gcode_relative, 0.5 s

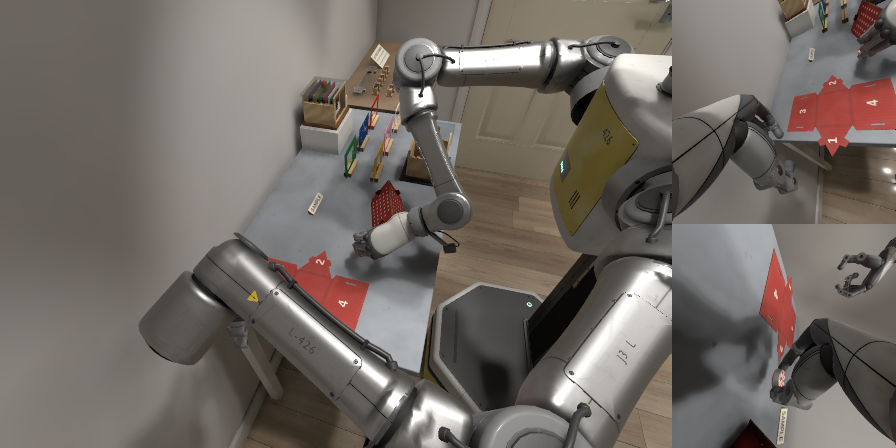R 531 122 38, 62 -41 -67, 58 82 4, 16, tips 14 24 134, 17 64 135, 7 47 77, -11 43 69. L 680 418 136, -3 3 -100, -51 86 4, 23, tips 15 -23 123, 17 -78 124, 7 -47 80, -11 -43 71. Base. Camera 432 631 678, 21 -64 -74, -96 -27 -4

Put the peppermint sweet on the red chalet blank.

T1 G91 G1 X35.7 Y55.3 Z6.7 A0.0 B0.0 C18.7 S1.2
T1 M100 (thumb) 0.1 0.1 0.0
T1 M100 (index) 0.3 -1.0 0.2
T1 M100 (middle) 0.1 0.5 -5.0
T1 M100 (ring) 0.0 1.1 -5.7
T2 G91 G1 X-3.0 Y-6.1 Z-18.9 A-3.7 B-1.5 C-8.7 S9.5
T2 M100 (thumb) -0.2 -4.4 -1.7
T2 M100 (index) 1.3 7.9 -2.9
T2 M100 (middle) 0.0 0.0 -1.1
T2 M100 (ring) 0.0 0.0 -1.0
